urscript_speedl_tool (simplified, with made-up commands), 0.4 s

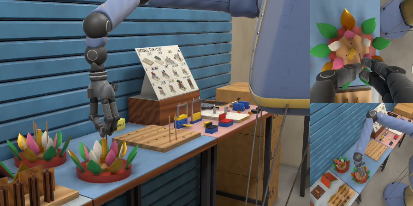R -178 357 1373, 8 100 -3, 75 -8 -65, 0, tips 0 -9 177, 15 9 178, -15 6 177. Base. Camera 503, 0 19 98, 100 1 0

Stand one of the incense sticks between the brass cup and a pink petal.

speedl(in_tool([-0.007, -0.006, 0.025, 0.03, -0.03, 0.00]), a=5)
rq_move(255)
set_thumb([0.000, -0.003, 0.002])
set_index([0.000, 0.009, 0.005])
set_middle([0.000, 0.000, 0.000])
set_base([0.000, 0.000, 0.000])
